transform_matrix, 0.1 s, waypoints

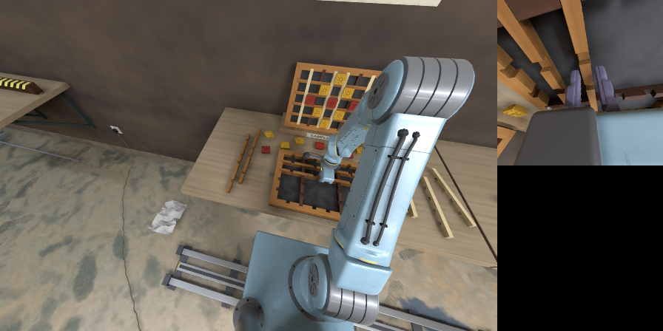R 478 -17 31, 0 0 -100, -100 1 0, 21. Base. Camera 11 202 656, 57 14 -81, 24 -97 0
matrix: -0.008 -1.000 -0.003 0.478 -1.000 0.008 0.005 -0.017 -0.005 0.003 -1.000 0.031; gripper: 0.021
base: 0.000 0.000 0.000

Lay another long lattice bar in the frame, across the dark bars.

matrix: -0.008 -1.000 -0.004 0.477 -1.000 0.008 0.006 -0.017 -0.006 0.004 -1.000 0.054
